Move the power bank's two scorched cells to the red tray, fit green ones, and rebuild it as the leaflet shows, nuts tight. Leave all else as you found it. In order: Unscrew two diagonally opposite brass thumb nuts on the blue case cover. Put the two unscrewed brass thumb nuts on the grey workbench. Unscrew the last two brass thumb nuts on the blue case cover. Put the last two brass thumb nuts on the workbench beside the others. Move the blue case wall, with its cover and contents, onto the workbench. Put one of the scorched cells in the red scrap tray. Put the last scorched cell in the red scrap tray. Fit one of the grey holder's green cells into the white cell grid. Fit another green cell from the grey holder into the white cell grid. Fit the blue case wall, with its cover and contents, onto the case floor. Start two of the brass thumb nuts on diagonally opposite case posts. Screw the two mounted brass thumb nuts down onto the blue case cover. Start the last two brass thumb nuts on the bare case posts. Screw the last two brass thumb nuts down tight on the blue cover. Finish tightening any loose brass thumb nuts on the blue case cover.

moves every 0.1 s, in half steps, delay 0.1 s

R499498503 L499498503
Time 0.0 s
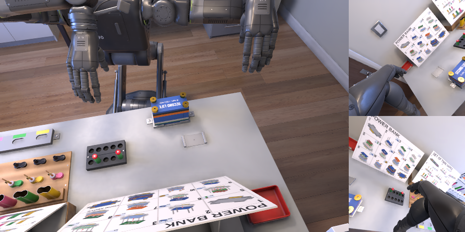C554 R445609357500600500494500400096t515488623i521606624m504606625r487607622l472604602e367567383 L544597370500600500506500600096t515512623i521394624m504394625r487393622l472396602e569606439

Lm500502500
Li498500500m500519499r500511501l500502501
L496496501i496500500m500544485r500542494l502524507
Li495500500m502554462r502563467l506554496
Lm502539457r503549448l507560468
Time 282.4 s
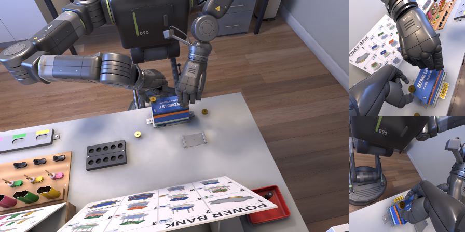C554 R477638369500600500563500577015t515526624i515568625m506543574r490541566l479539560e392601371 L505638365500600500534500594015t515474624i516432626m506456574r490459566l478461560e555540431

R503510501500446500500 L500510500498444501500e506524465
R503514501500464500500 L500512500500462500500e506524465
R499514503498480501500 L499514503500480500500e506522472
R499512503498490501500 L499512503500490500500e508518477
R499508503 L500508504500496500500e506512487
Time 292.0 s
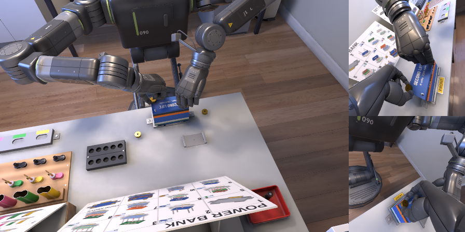C554 R477642370500600500583500556005t514533624i516563625m507544568r490540560l479540554e387603373 L505642364500600500558500581007t516468624i515437625m506456568r491460560l479460554e581565423

R500498500500570500500 L500498500500570500500t499493498m500500497r499499498l500499498e543598483
R500496500500572500500t503516495m500500497l500501498 L503498501500572500500t500490497i501508497m500500497
R499498503500572500500m500501498r499501499 L501498502500574500500t500488497i502510497r500499498l500499499
R499498503500574500500 L501498502498576501500t500487496i502512496m500499498r500499499l500499499
R499498503500574500500 L498498501498576501500t499493498i501507498r500499499l500499499e481542464
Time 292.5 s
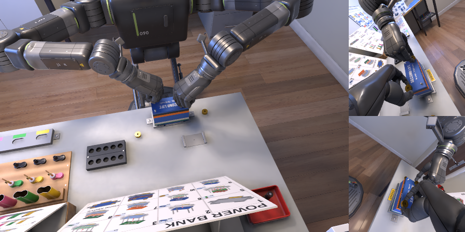C554 R477642370500600500600500495006t515532624i517562625m507544564r490541557l478541551e376596379 L505642364500600500596500530006t516468624i516437625m506456564r490459557l479459552e589585418

R500498500500574500500t503516495i501485495m500501499r500501499l500501500 L498498501500574500500t499492498i501509498r500499499
R500498500500574500500 L498498501500574500500t499490497i502511497r500499499
R500498500500576500500 L498498501500576500500t499487496i502512496
R500496500498574501500e542470485 L498498501500574500500t499485496i502513496r499499500e449514454
R500498500498574501500 L499498503499574498500t500484495i502515495
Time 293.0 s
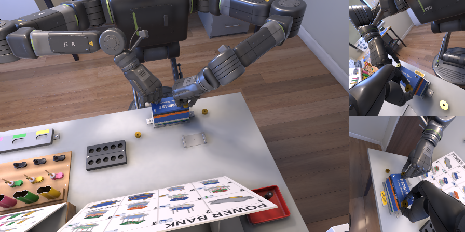C554 R477642370500600501575500434007t515532624i515562625m507545563r490542556l478542551e378589379 L505642364499600500593501463007t516469624i516438625m506455563r490458556l478458551e581595408

R501498502500574500500 L499498503499574498500t500483494
R501498502500576500500e572470480 L499498503499576498500e436502459
R500496500500576500500 L498498501499574498500e436488465
R500496500498576501500 L498498501499574496500
R501498502500574500500 L499498503499574496500e439492473
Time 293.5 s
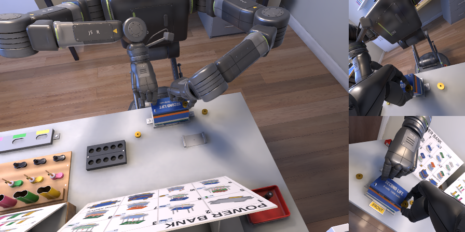C554 R477642369501600500517500402007t515532624i515562625m507545563r490542556l478542551e395581374 L505642364499600500550501414006t517468624i515438625m506455563r489457556l478458551e567596398

R501498502501574502500e581482491 L499498503499576498500
R501498502501572502500e577462504 L498498501499574498500e444474484
R501498502501562502500t505517494i502487495r500501499e564452513 L498498501497562497500e453462491
R501496502500548500500e547458516 L499496503497546497500e464462495
R500496500500528500500 L499496503499526496500t498484495i503516494
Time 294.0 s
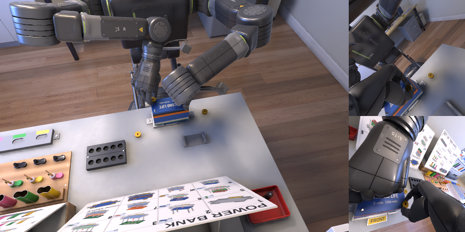C554 R477642370500600500458500409007t514532624i515562625m507545563r490543556l478542551e414573374 L505642364499600500492500400006t517468624i515438625m506455563r489457556l478458551e553592393

R500496500
hold
hold
Rt502510497i501492498 L499496503497500499500t499490497i501508497
R501494502t500501500i500499500 L499494503t500499500i500501500
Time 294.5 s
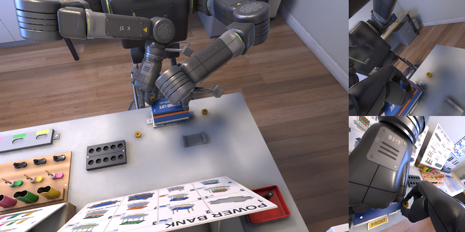C554 R477642369500600499451499413007t515532624i515562625m507545563r490543556l478542551e417571375 L505642364499600501484501401007t517469624i516439625m506455563r489457556l478458551e551589393

R501488502503494501500t500499500i500501500 L499488503497494499500t500501500i500499500
R499482503503484501500t500499500i500501500 L499482503497484497500t500501500i500499500
R499482503500460500500t500499500i500502500e462490507 L500482500499460498500t500502500i500499500e516490509
R499484503500436500500t500497500i500503500m500500501r500500501e438496508 L500484500500436500500t500504500i500497500m500500501r500500501l500500501e533492513
R499488503500414500500i500503500m500500502r500499502l500500503e412510507 L503488501500414500500t499504500m500501505r500501502l501502503e553494520
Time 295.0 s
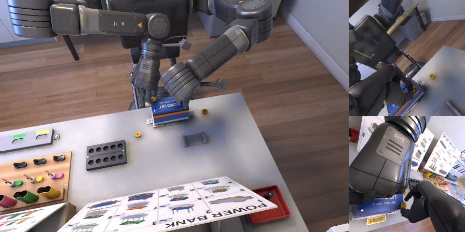C554 R477639369500600500470500405010t514529624i515564625m507545563r490543556l478542551e413569376 L504639364500600500504500400010t517471624i516436625m506455563r489457556l478458551e553588394

R499492503502402499500t501497500m500498507r500498506l501498505e395528508 L501492502499402498500i500497500m500501506r500502506l501503503e571494532
R499496503502396499500i500502500m499500506r500499504l501496504e389538512 L501494502500396500500i499498500m500500506r500501504l501503504e581492541
R499498503500396500500m499499504r500499506l501498504 L501496502500394500500t499500500m500500502l500501505
R499498503499400498500m500500502r500499505l500499503 L501498504498400501500m500500502r500500502l500499504e575482554
R501498502501404497500m500500502r500499503 L501498502498406501500t499500500m500500502l500499503
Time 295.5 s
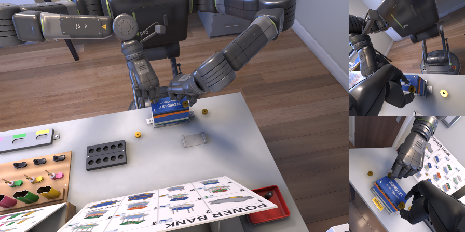C554 R477638369499600500555501416015t515526624i515568625m506544569r490541563l479539557e388576379 L504638364501600500580499441015t516474624i515432625m506456569r490459562l478462557e570586402

R501498502501410497500m500500502r500500502l500500502 L501498502499410503500r500500502
R500498500501414497500m500500502 L501498502499414503500m500500502r500500502e544466556
R500498500501416497500m500500502r500500501 L503498503498414501500m500500502r500500502
R500498500500414500500m500500502e500564483 L501498502498414501500m500500502e512436551
R501498502500412500500m500500502 L499496503498414501500m500500502r500501501
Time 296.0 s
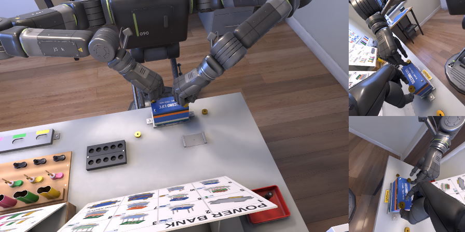C554 R477638369500600500598500481015t515526624i515568625m506544572r490540566l478539560e376587381 L505638364500600500599500517015t515474624i515432625m507456572r490459565l478461559e583577417

R499500503500412500500 L497498503500412500500e454384547
R499498503500412500500 L497500503500412500500
R499498503499420498500 L499496503498422501500
R499500503501440497500 L501496502500440500500e397410528
R500498500500454500500 L501496502500454500500e442460512
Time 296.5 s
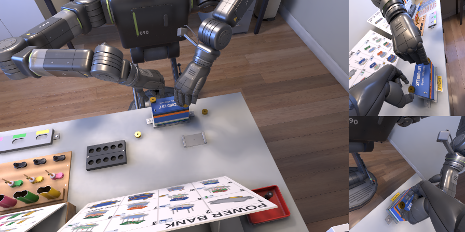C554 R477638370500600500585500553015t515526624i515568625m506544574r490540566l478539560e384599375 L505638364500600500562500579015t515474624i515432625m507456574r490460566l478461559e567547429

R502498499498462501500 L503498501500460500500e465480505
R503498501498462501500 L503498501500462500500e463480504
R501498504500462500500 L500498500500462500500e472488500
R501500502501452502500 L496498501498452501500e489502489
R501504502501440502500 L499504503500438500500e500516474
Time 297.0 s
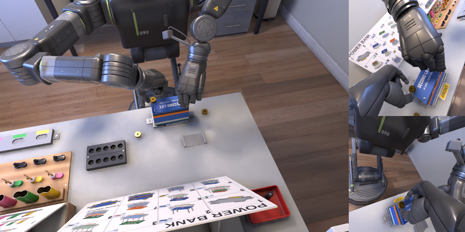C554 R477638370501600500560499580015t515526624i515568625m506544574r490540566l478539560e392602371 L505638364500600500530500596015t515474624i515432625m507456574r490460566l478461559e555540431

R501508502498446501500 L501508502498444501500e504522466
R501514502498464501500 L501514502500462500500e506524465
R499516503500480500500 L499514503500480500500e508522473
R499514503500490500500 L499514503500490500500e508520477
R498508501 L499508503e506514487
